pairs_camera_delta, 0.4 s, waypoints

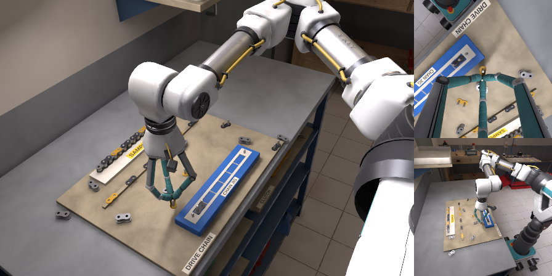R -83 130 814, 2 76 65, -97 -13 19, 2, tips 0 -9 199, 6 3 200, -6 3 199. Base. Camera 694, -3 -76 -65

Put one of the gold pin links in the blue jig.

position x=+39 y=-19 z=-2 rotation rx=+0.4 ry=+15.1 rz=+12.2 grip=-2 thumb thumb_x=+0 thumb_y=+2 thumb_z=-1 index index_x=-4 index_y=-2 index_z=-2 middle middle_x=+5 middle_y=-3 middle_z=-2 | base forward=+0 left=+0 turn_left=+0.0
